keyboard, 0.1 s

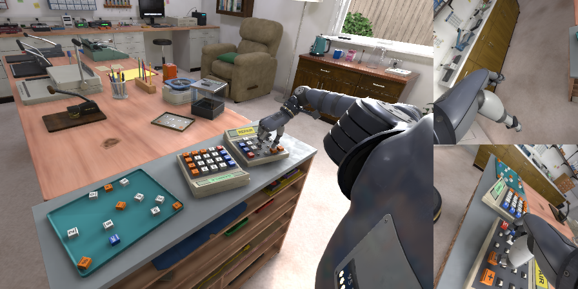R 217 474 729, -11 99 -4, -91 -11 -39, 31, tips 15 15 124, 15 78 125, 6 43 74, -10 41 66, -22 40 59. L -257 240 -29, 0 100 0, 98 0 -19, 96, tips 15 12 123, 21 -106 124, 4 -106 125, -13 -107 122, -28 -104 102. Base. Camera 534, 3 55 84, 100 -6 0

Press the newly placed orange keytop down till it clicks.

R> f2 x1
